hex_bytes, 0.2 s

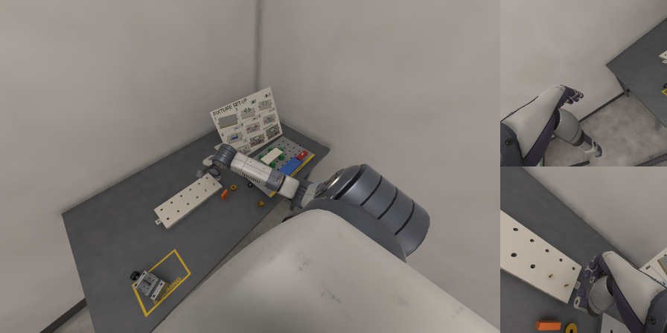R -172 628 471, 1 100 0, -70 0 71, 8, tips 17 29 106, 18 61 108, 6 44 74, -10 40 66, -21 39 59. L -561 237 -238, 0 100 0, 71 0 -71, 96, tips 15 12 123, 21 -106 124, 4 -106 125, -13 -107 122, -28 -104 102. Base. Head -45 50. Camera 720, 0 77 64, 100 0 0

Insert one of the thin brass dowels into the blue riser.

82D829984800800800EF78008008008027F17F8800800800800800800800800800800800800800800800000800800800800800800800800800800800800800800800800800800800800
